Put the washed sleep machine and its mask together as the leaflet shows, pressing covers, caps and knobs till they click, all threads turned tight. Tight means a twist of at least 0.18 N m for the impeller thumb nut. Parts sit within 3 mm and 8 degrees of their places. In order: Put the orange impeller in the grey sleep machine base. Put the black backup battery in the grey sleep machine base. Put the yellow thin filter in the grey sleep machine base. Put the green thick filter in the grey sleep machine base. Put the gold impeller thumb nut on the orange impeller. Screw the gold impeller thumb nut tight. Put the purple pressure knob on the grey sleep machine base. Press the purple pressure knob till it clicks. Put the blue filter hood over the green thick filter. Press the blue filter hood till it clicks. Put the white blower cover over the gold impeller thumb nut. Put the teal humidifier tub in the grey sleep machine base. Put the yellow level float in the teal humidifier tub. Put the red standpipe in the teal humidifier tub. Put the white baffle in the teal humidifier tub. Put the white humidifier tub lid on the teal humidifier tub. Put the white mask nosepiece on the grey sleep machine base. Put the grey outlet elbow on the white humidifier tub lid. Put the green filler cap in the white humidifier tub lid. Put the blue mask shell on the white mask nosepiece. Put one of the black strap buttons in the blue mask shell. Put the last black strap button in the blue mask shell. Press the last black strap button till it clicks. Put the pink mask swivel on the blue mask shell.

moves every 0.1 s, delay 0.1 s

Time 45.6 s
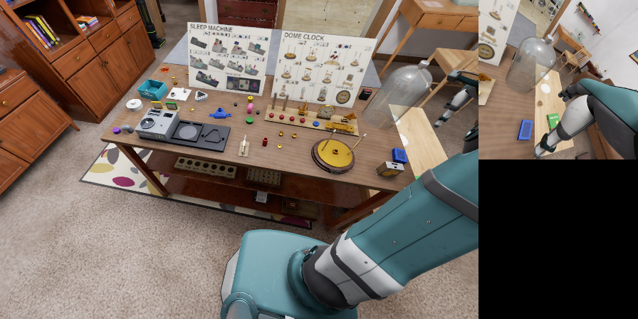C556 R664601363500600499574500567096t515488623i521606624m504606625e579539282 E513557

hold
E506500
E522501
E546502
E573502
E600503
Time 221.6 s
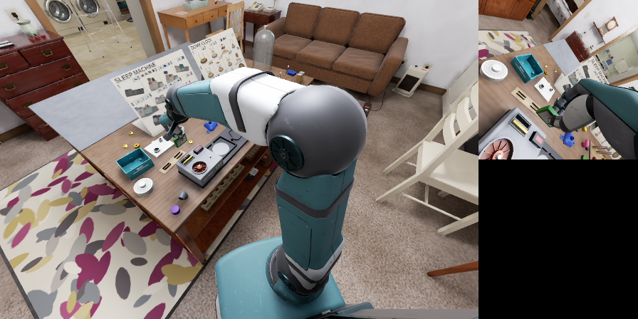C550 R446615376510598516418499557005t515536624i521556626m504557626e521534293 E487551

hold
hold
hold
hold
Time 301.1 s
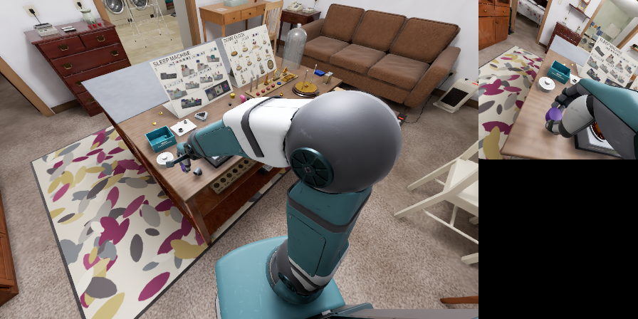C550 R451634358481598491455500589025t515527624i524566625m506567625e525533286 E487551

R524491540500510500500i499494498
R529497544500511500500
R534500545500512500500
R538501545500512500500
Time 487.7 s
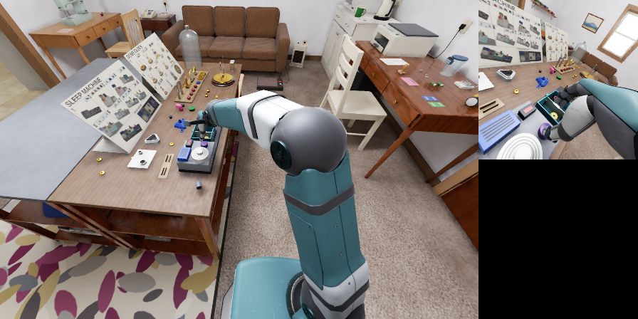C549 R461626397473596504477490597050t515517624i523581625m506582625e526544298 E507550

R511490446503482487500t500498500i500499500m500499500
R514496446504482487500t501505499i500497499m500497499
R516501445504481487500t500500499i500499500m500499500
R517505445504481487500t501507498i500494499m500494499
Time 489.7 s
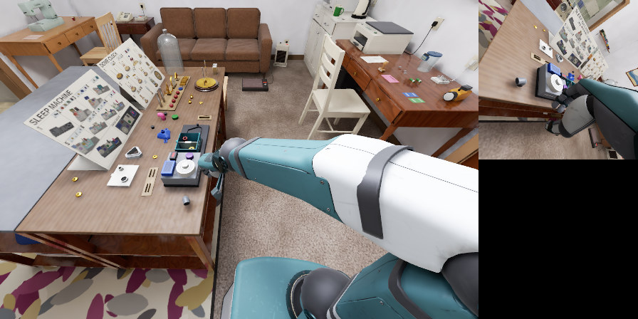C549 R481626343512598516420500560028t515526625i523568626m506568625e548531257 E507550

B557496432
B562496428
B564496425
B565495423
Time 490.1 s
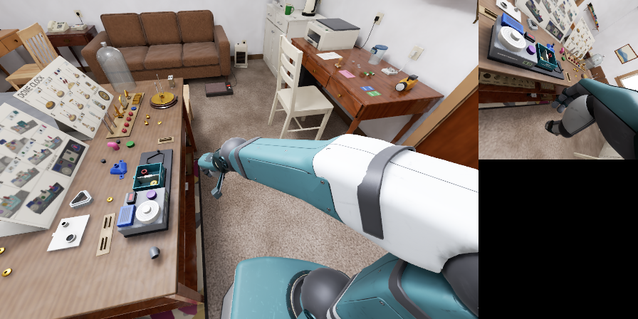C549 R481626343512598516420500560028t515526625i523568626m506568625e548531255 E507550

B563495424
B560496430
B555497437
B549497443
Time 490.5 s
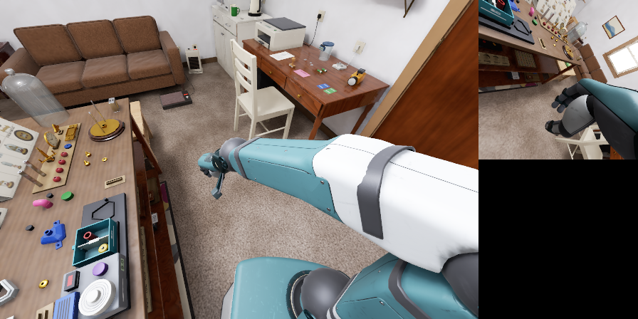C549 R481626343512598516420500560028t515526625i523568626m506568625e548531256 E507550

B541498451
B532498463
R500499499 B522499475
B511499488
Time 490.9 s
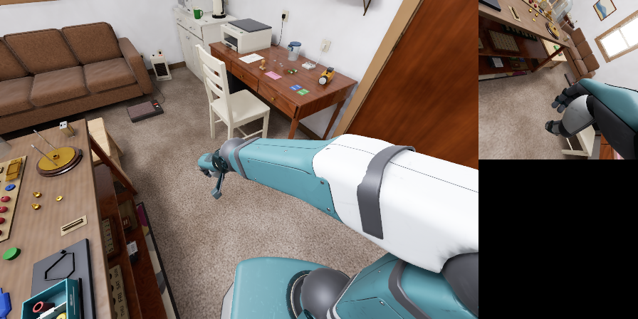C549 R481626343512598516420500560028t515526625i523568626m506568625e548531257 E507550

R499499499 B504499499
B504499505
B508499511
R501501501 B512500518
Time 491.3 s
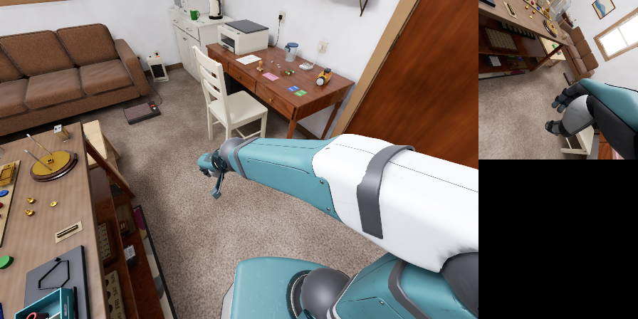C549 R481625343512598516420500560028t515526625i523568626m506568625e548531259 E507550

B516500526
B520500532
B525500538
R499500500 B529501545
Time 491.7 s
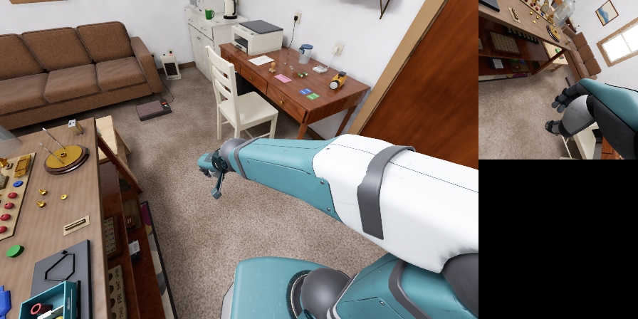C549 R481626343512598516420500560028t515526625i523568626m506568625e548531258 E507550

R499500500 B532501551
B535502556
B539502561
B542503565
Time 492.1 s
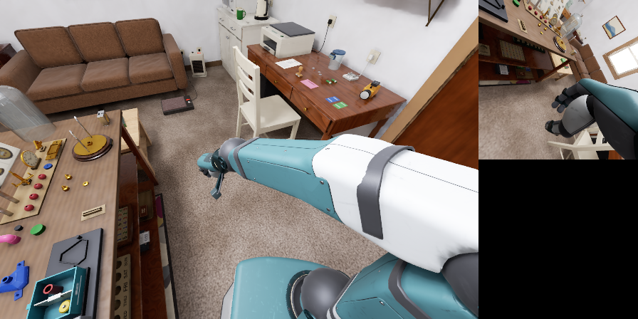C549 R481626343512598516420500560028t515526625i523568626m506568625e548531257 E507550

B545503569
B547503572
B549504575
B552504579
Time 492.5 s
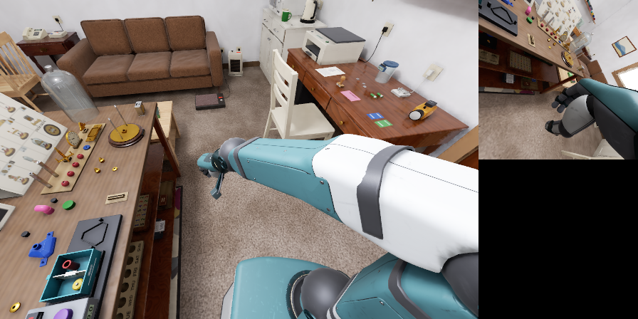C549 R481626343512598516420500560028t515526625i523568626m506568625e548531256 E507550

R499500499 B554505580
B556505582
B557505583
B557505583
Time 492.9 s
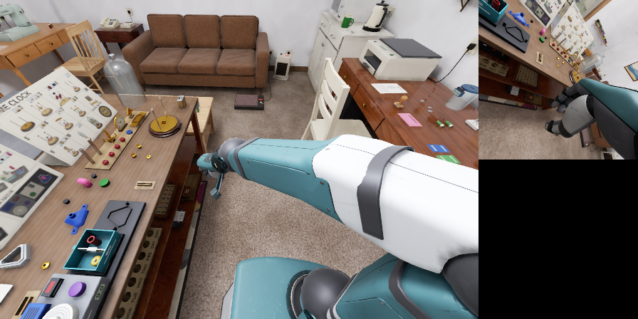C549 R481626342512598516420500559028t515526625i523568626m506568625e548531256 E507550

B558505584
B559505584
B559506585
B558506585
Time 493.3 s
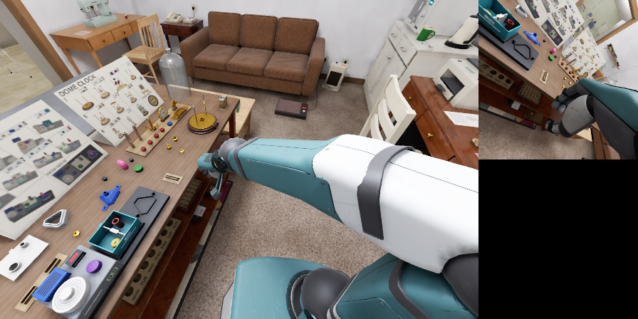C549 R481626342512598516420500559028t515526625i523568626m506568625e548531256 E507550

B557505582
B557505580
B556505580
B555505578
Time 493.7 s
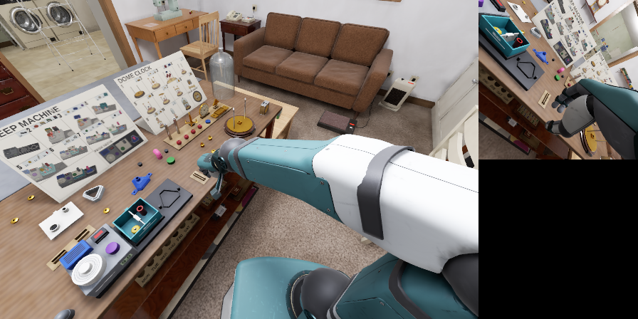C549 R481626342512598516420500559028t515526625i523568626m506568625e548531256 E507550

B553505575
B550505572
B548504568
B546504564
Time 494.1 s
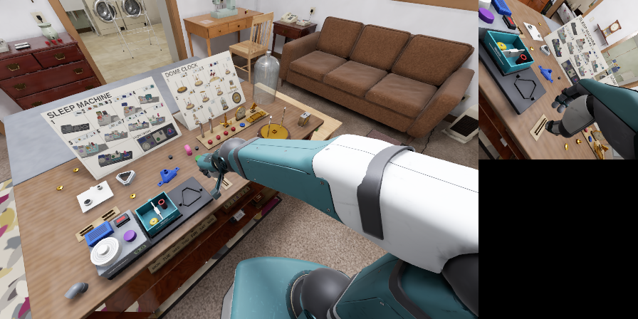C549 R481626342512598516420500559028t515526625i523568626m506568625e548531256 E507550

R500500501 B543504561
B540503556
B537503550
B534503546
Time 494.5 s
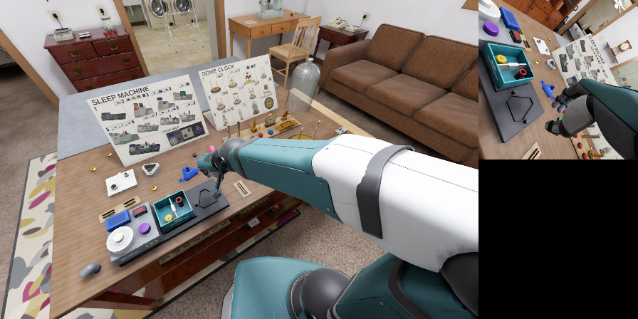C549 R481626343512598516420500560028t515526625i523568626m506568625e548531257 E507550

B530502539
B526502532
B522502527
B519501522
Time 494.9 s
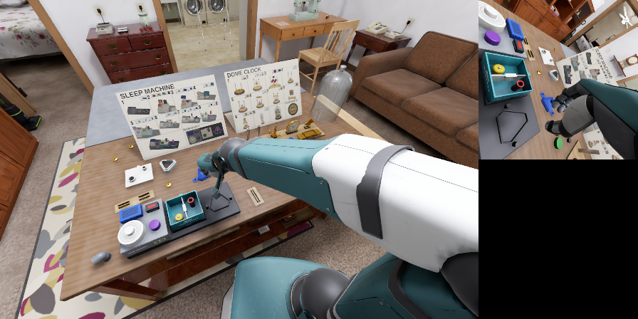C549 R481626343512598516420500560028t515526625i523568626m506568625e548531258 E507550

R501500500 B515501516
B510501512
B506501507
hold
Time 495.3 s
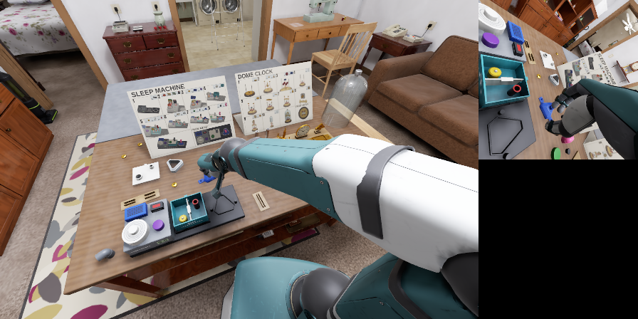C549 R481626343512598516420500560028t515526625i523568626m506568625e548531259 E507550

hold
hold
hold
hold
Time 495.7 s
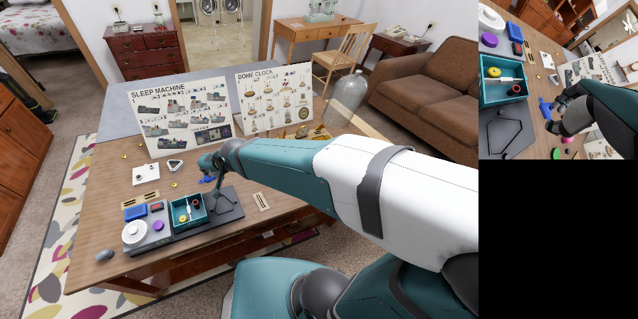C549 R481626343512598516420500560028t515526625i523568626m506568625e548531259 E507550

hold
hold
hold
hold
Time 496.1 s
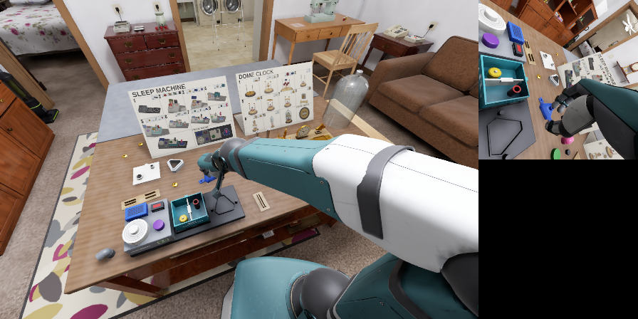C549 R481626343512598516420500560028t515526625i523568626m506568625e548531259 E507550

R495502504 B500500500
R488504509500499500500
R477508516501498501500
R468511521501497501500
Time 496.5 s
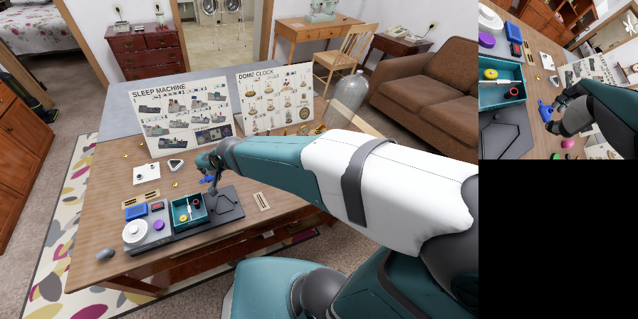C549 R477627345512598516419500559028t515526625i523568626m506568625e546532262 E507550

R461513525501497501500
R456514526501496501500
R453515526501496501500
R452515525501496502500
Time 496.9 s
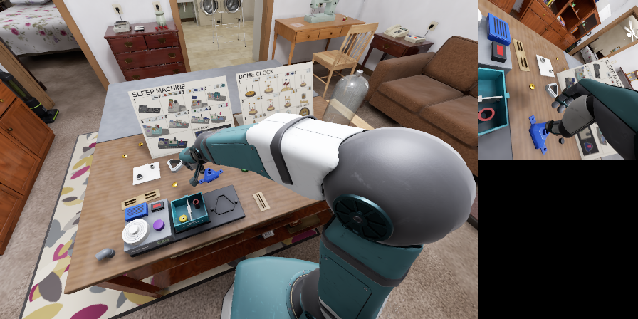C549 R460633356511598518416499555028t515526625i523568626m506568625e533534276 E507550

R450515524502496502500
R450514523502496502500
R449514521502496502500
R448514520502496502500
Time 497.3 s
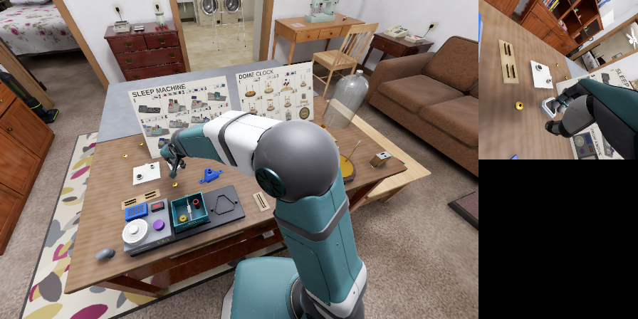C549 R439639367508598520413497550028t515526625i523568626m506568625e518543290 E507550

R447515519501496502500
R447515518501497502500
R450513515501497502500
R456511512502497502500
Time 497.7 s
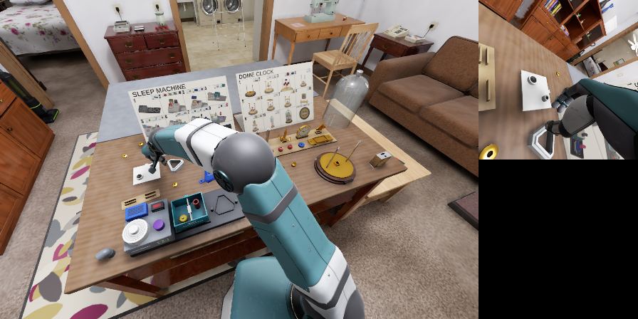C549 R417645375506598521411495545028t515526625i523568626m506569625e503556300 E507550

R467508508502497502500
R479505504
R490501502
hold
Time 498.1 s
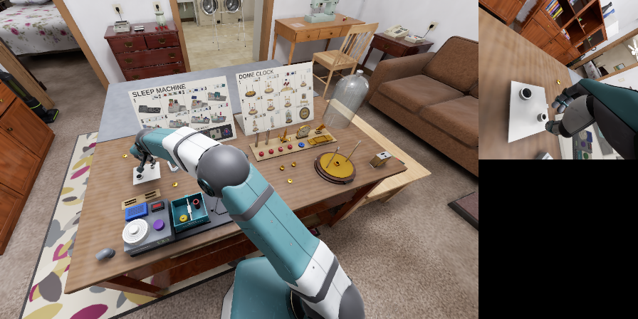C549 R405649379504597522410494542028t515526625i523568626m506569625e494568305 E507550

R499500499
hold
R500500500
hold
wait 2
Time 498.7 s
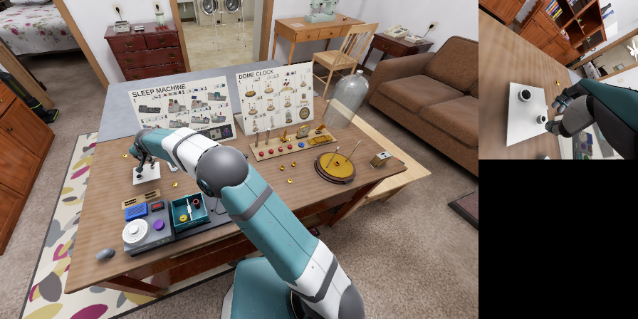C549 R404649379503597523410493542028t515526625i523568626m506568625e494569305 E507550

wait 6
R501503501
R501507501
R501512500
R501515500
R501514500
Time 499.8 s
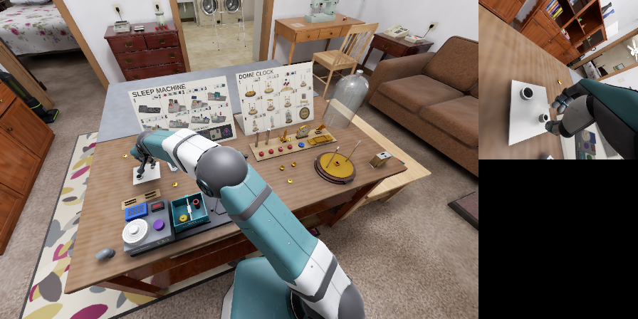C549 R404652379503597523410493542028t515526625i523568626m506568625e493570305 E507550

R500512500
R500509500
R500506500
hold
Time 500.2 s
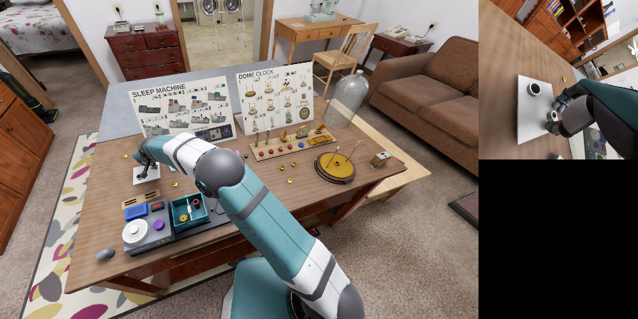C549 R404657379503597523410493542028t515526625i523568626m506568625e492572306 E507550

hold
Rt500506500i500494500m500496501
hold
Ri500493500m500495500
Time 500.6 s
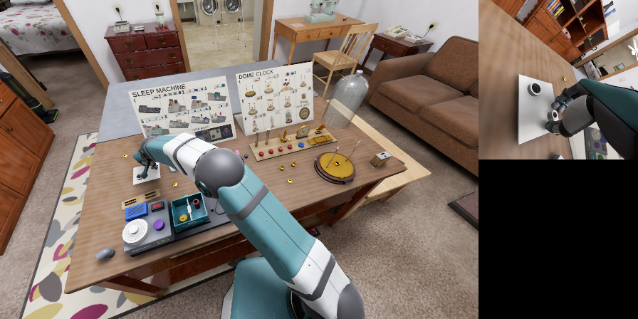C549 R404657379503597523410493542024t514527625i524565626m506567626e492572306 E507550

Rt501505500i500493500m500494500
R500502500t501506500i500498500m500494500
Rt501506500i500499499m500494500
Rt501501499i500498499m500498499
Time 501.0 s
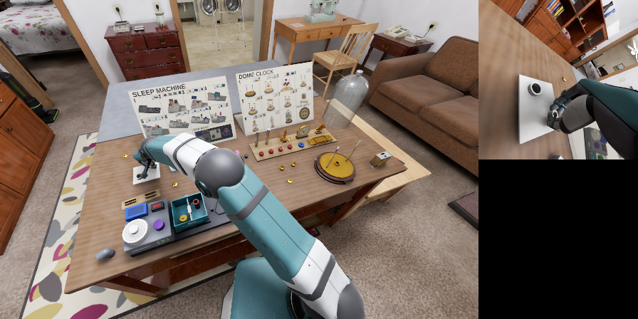C549 R404657379503597523410493542013t514533625i524561626m506561626e492572306 E507550

Rt501505498i499493498m500497498
Rt501509497i499491498m500495497
Rt502512496i499491497m500494497
R501502500i499492498
Ri499493498
hold
Rm499495498
hold
R500501500
R500498500
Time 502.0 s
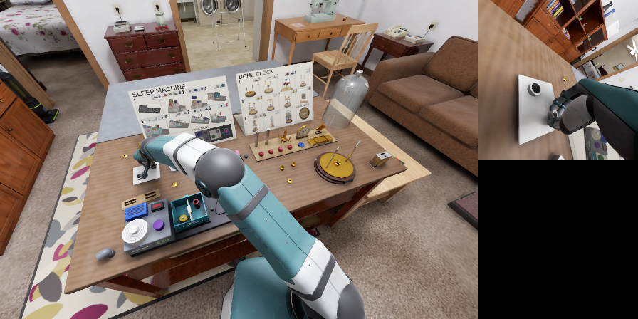C549 R404657379503597523410493542010t515534624i524559626m506559625e492572306 E507550

R503492498
R507484495t501510497i498494498m500496499
R514478489t501508498i498495498m500497499
R522473482
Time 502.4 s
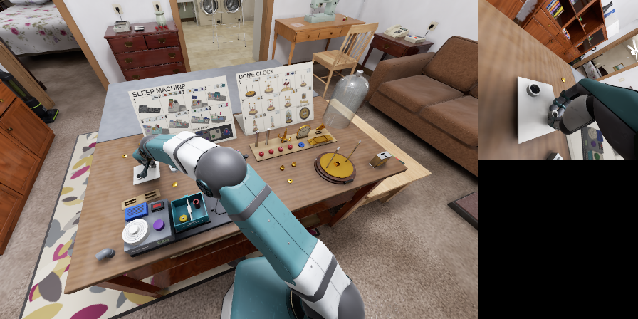C549 R406654378503597523410493542010t515534624i524559626m506559625e494569305 E507550

R530471475t501509498i499494498
R536471470t501510497i499493498
R539472467t501512497m500496499
R540473466m500496498
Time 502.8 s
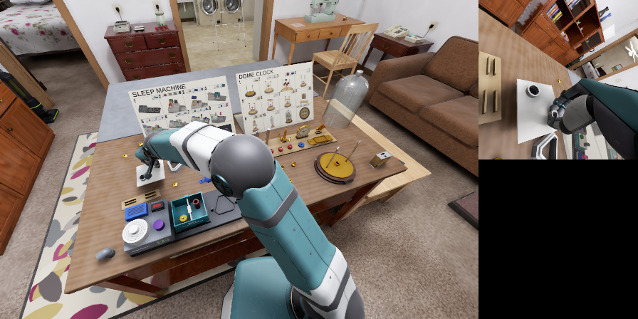C549 R417642368503597523410492542010t515533624i524559626m506559625e504553296 E507550

R540472467
R539472467i498492497
R539474467
R539478467
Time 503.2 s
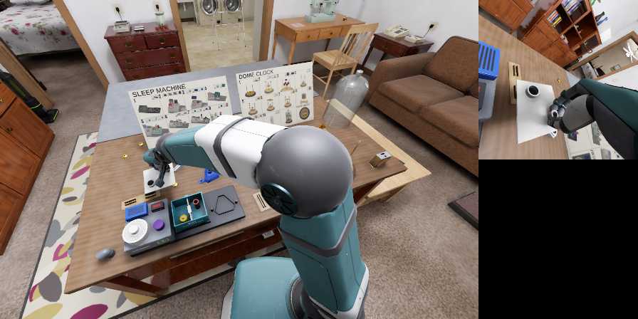C549 R434631354502597524410492542010t514534624i524559626m506559625e520539282 E507550

R539488467
R537501468
R534513472
R530523475
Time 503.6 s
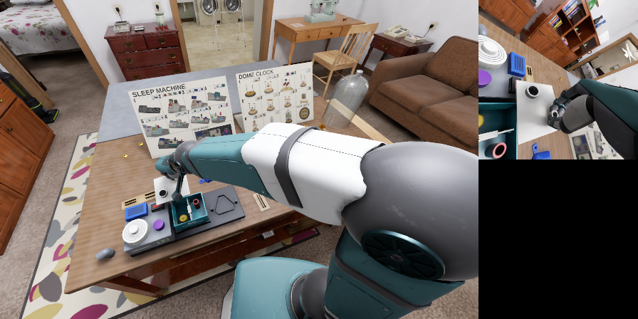C549 R451626340502597523410492542010t514534624i524559626m506559625e536533269 E507550

R524524480
R516519486
R509511492500500500500
hold
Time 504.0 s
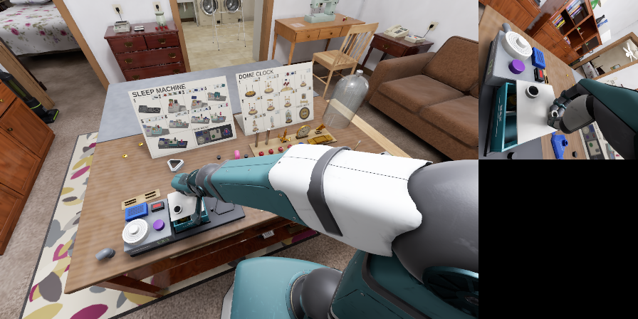C549 R461635331503597523410492542010t514534624i524558626m506559625e541532265 E507550

hold
R500500500
hold
hold
Rt502512496i499493498m500497499
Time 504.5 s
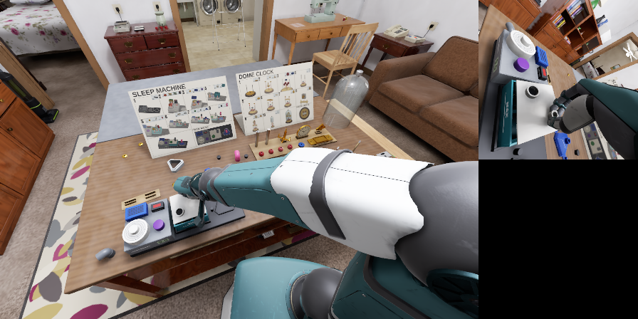C549 R462636330503597523410492542010t514534624i524558626m506559625e542532264 E507550

hold
hold
hold
hold
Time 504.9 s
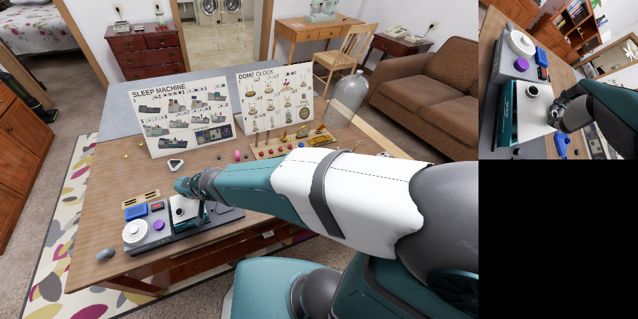C549 R462636330503597523410492542010t515534624i524559626m506559625e542532264 E507550

R500500499500499499500
R500500498
R500501497500499499500
R500502497500498499500
R500503499
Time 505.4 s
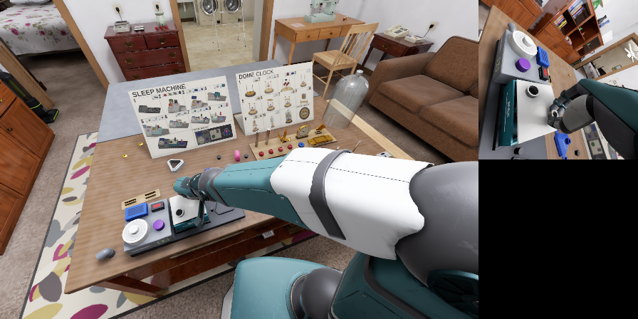C549 R462636330503597523409493541010t515534624i524559626m506559625e542532264 E507550

R500505500
R500506501500500500500
R500505501
R500505501
